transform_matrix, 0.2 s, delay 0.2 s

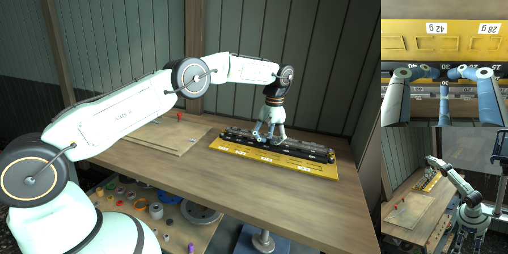R -393 -607 40, -1 -2 -100, 87 -50 1, 21, tips 0 -19 132, 14 7 131, -19 11 132. Base. Camera -477 170 414, 43 -81 -40, -88 -47 0
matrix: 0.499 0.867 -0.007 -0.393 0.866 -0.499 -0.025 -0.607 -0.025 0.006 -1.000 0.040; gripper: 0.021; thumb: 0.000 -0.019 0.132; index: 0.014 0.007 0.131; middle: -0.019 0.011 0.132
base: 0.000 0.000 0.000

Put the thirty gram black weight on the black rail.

matrix: 0.505 0.862 -0.038 -0.393 0.862 -0.506 -0.008 -0.608 -0.026 -0.028 -0.999 0.025; gripper: 0.007; thumb: 0.000 -0.018 0.132; index: 0.012 0.007 0.131; middle: -0.015 0.009 0.131
